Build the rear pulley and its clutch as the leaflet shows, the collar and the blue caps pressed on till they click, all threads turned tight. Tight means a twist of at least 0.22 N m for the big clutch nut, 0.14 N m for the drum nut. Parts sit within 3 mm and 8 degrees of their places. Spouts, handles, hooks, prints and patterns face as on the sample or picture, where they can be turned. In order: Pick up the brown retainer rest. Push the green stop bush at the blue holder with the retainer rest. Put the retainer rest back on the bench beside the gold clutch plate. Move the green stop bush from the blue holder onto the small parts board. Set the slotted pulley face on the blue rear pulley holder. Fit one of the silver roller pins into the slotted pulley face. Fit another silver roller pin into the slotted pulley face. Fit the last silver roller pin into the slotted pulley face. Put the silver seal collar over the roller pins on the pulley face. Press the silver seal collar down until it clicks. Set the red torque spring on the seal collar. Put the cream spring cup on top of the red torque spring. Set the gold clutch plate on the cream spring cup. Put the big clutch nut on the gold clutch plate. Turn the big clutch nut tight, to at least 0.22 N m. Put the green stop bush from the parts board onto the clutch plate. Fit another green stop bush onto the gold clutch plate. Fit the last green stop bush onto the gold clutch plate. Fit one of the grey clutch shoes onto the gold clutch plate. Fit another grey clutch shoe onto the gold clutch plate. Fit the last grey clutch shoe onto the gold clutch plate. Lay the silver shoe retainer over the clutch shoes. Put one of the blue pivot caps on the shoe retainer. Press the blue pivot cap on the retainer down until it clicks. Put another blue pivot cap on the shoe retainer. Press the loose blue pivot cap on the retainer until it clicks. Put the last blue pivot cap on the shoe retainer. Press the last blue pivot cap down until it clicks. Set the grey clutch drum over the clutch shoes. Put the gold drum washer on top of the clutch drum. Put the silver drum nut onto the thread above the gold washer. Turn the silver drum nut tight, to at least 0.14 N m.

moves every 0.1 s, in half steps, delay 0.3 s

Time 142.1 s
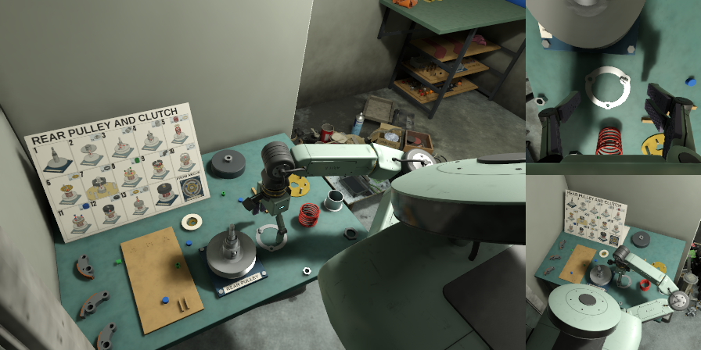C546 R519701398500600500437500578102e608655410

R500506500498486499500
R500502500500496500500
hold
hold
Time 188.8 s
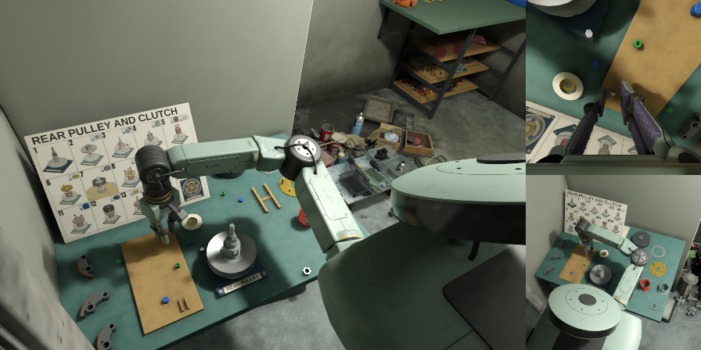C546 R450700388500600500440500420024e535652416

R500508500
R500516500
R499526502
R499530502
R500526500
R501516498
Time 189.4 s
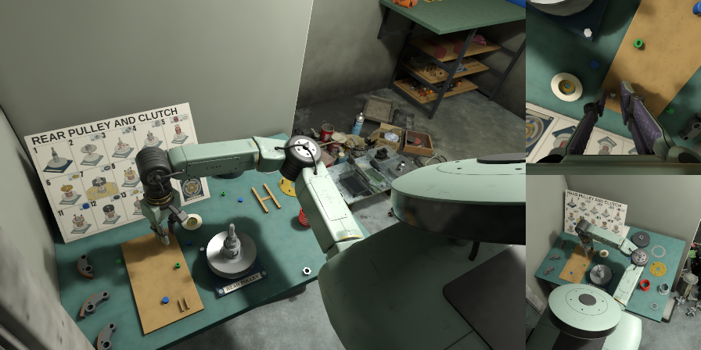C546 R449702388500600500440500420024e535654416

hold
hold
hold
R500500500
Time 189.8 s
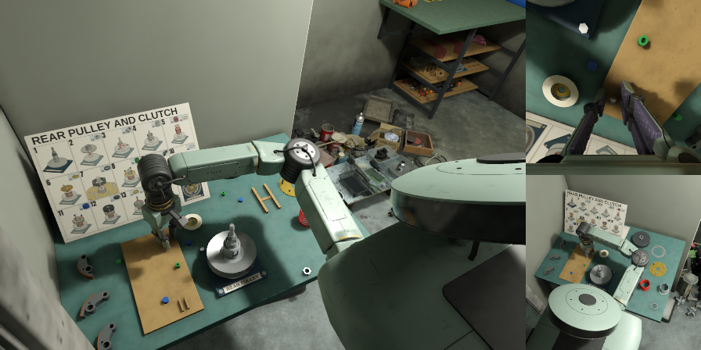C546 R450707388500600500440500420024e535656417

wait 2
R500500500500498500500
R502500501500496500500
R501502502500494500500
R499502502501494498500
R500500500501496498500
R501500498500498500500
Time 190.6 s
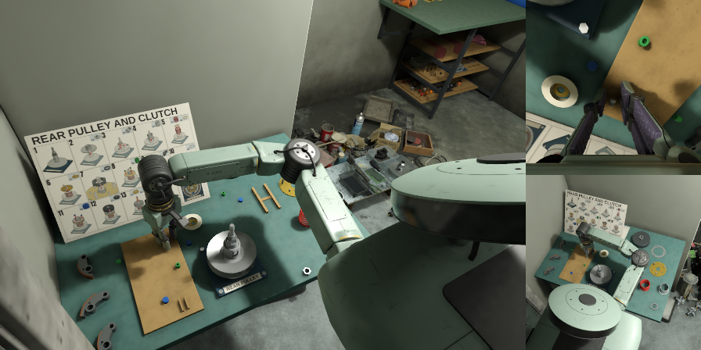C546 R450707389500600500442500418024e535656417

R500500500
hold
hold
hold
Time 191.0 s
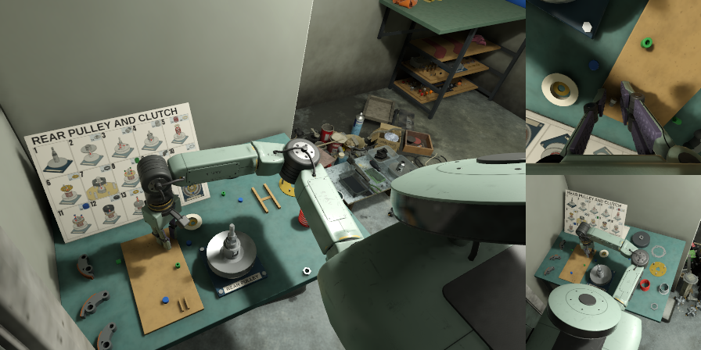C546 R450707389500600500444500417024e535656417

R500500500500500500488
hold
hold
hold
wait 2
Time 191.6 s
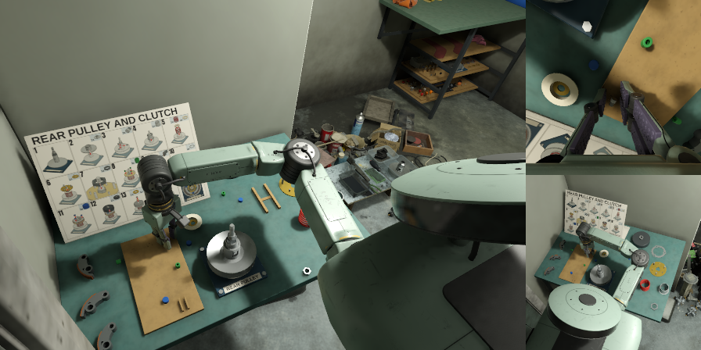C546 R450707389500600500444500417017e535656417

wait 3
R500500500500500500503
hold
hold
R500500500500500500495
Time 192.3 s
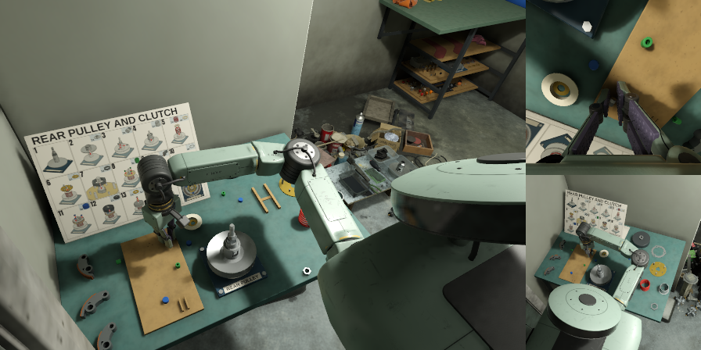C546 R450707389500600500444500417012e535656417

hold
hold
hold
hold
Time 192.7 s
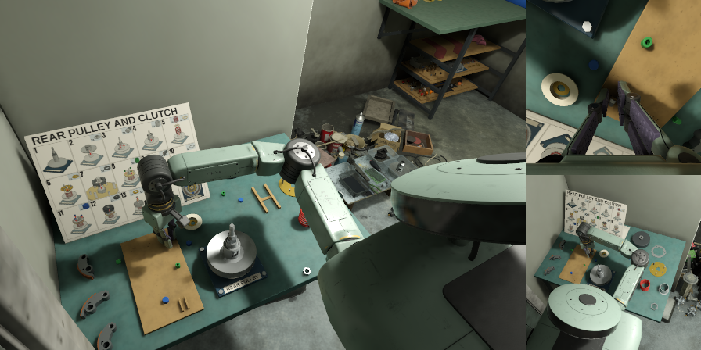C546 R450707389500600500444500417011e535656417

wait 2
R502494501500504500500
R504486499500510500500
R513478500500528500500
R521474500500550500500
R532474499500570500500
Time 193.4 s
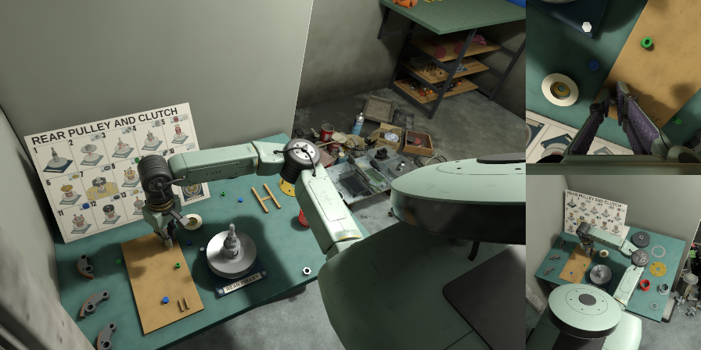C546 R450706389500600500442500419010e535655417

R535478500500582500500
R538478499500590500500
R538478499500588500500
R538478499501588498500
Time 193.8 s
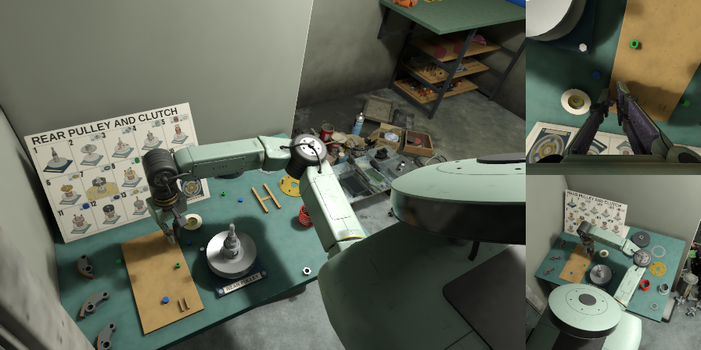C546 R455701389500600500413500450010e541650418

R537478501499590498500
R538478499500590500500
R540478500500590500500
R538478499500590500500e541474496
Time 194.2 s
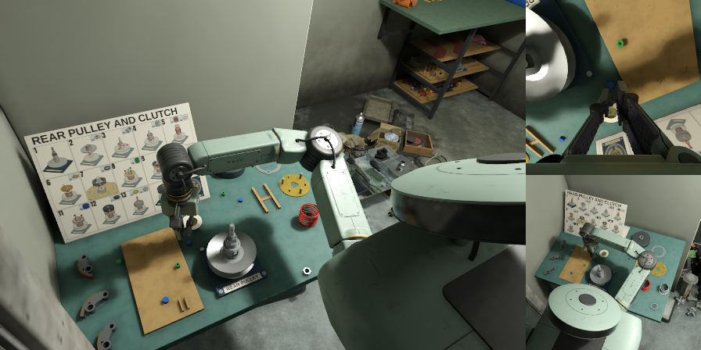C546 R464696388500600501401500516010e550642417

R536480498500588500500e535494500
R538480499498590499500e537488497
R539478502498590499500e535498500
R537476501501590498500e537488497
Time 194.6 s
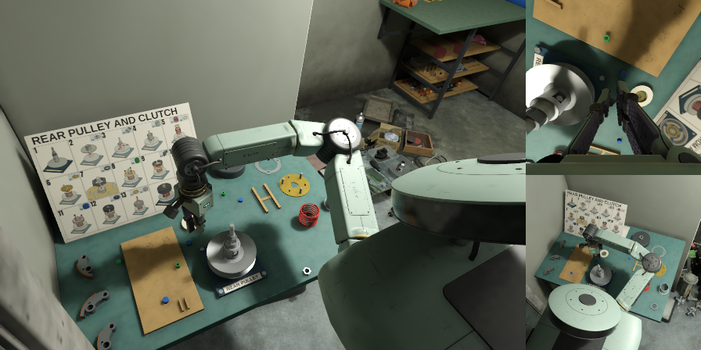C546 R472691388500600501434499575010e559637417

R538480499501592498500e535490496
R538480499501588498500e535494496
R537480501500588500500e538486491
R538480499500590500500e538492493
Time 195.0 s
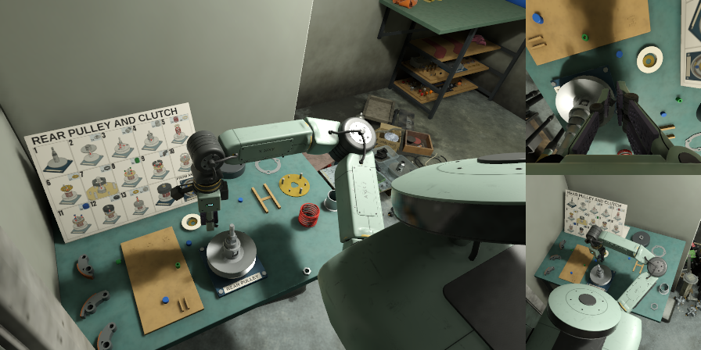C546 R482686388500600500506500600010e567635416

R538484499500590500500e538494493
R538494499499588498500e535502496
R538504499499586498500e538494491
R534524500500578500500e535508496
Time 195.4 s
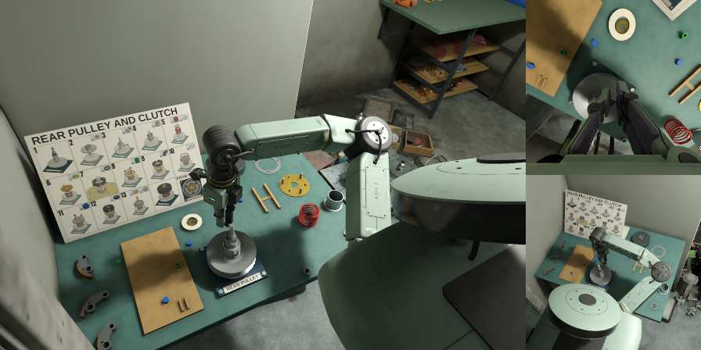C546 R489682388500600501561500580010e576633414

R525538499500562500500e525526506
R513542498500538500500e512524508
R503538497500516500500
R499524496
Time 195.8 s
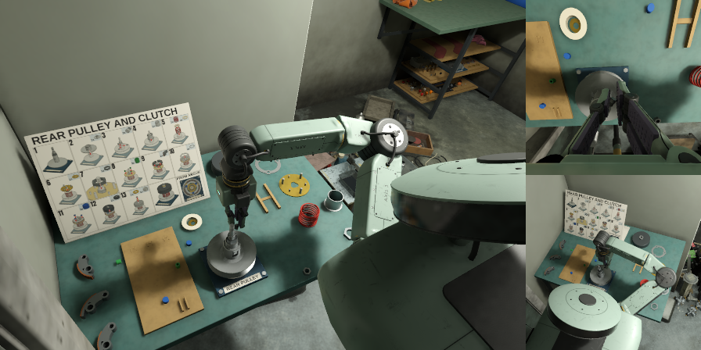C546 R497685388500600500595500530010e584635414

R499512496
R499504498500500500500
hold
hold
